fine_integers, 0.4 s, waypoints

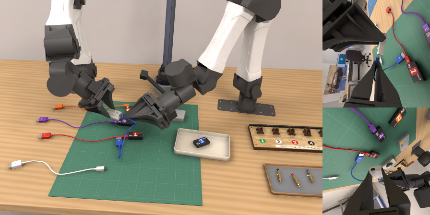R 295 -120 95, -11 68 -73, -86 30 41, 24. L 309 -59 100, 60 -71 -36, -32 20 -93, 7. Camera 921 162 610, -79 -16 -60, -19 98 0
29467,-11968,9458,-13884,22982,9879,2393,30883,-5891,9970,-9282,21580,-15469,668

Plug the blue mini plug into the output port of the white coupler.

29467,-11968,9458,-13884,22982,9879,1393,30810,-5830,9492,-9412,21612,-15139,0
